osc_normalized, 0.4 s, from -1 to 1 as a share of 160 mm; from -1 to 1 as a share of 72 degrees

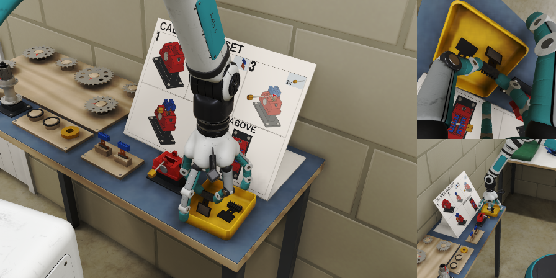R 618 -62 51, 0 0 -100, 54 84 0, 63, tips 0 -23 146, 82 -27 147, 13 18 146, -43 60 147, -71 -23 147. Base. Camera -46 -294 662, 77 28 -57, 36 -93 3

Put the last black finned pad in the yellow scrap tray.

[0.000, 0.000, 0.000, 0.000, 0.000, 0.000, 0.04, 0.000, -0.086, -0.003, 0.000, 0.000, 0.000, 0.041, 0.071, 0.006, 0.000, 0.000, 0.000, 0.000, 0.000, 0.000, 0.000, 0.000, 0.000]
